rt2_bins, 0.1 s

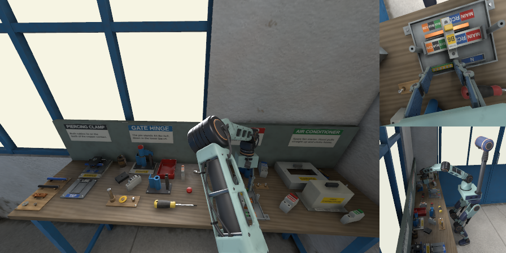R 490 -153 900, -24 1 -97, 6 100 0, 58. Base. Camera 11 133 1505, 89 -2 -47, -2 -100 0

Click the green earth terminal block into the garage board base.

0 128 128 127 128 128 128 166 128 128 128
